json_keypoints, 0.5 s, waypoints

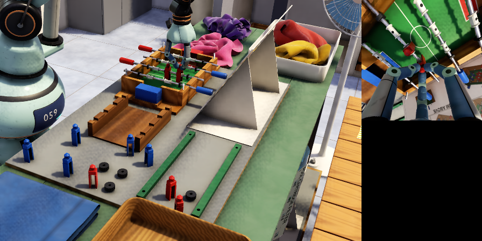R 345 315 107, 3 2 -100, 92 38 4, 9, tips 0 -12 146, 11 7 146, -10 7 146. Base. Camera 885 -962 726, -32 79 -52, 91 41 6
{"arm": {"points": [340.8, 312.5, 226.4, 331.6, 309.2, 105.9, 358.5, 320.5, 107.1], "thumb": [0.0, -12.0, 145.9], "index": [11.5, 6.8, 146.2], "middle": [-10.1, 7.3, 146.4]}, "base": [0.0, 0.0, 0.000]}

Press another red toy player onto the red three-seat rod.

{"arm": {"points": [340.8, 312.2, 213.9, 335.8, 310.9, 93.6, 354.2, 318.5, 94.5], "thumb": [0.0, -3.8, 141.9], "index": [0.5, 1.8, 141.0], "middle": [4.9, -2.7, 137.3]}, "base": [-0.1, 0.0, 0.000]}
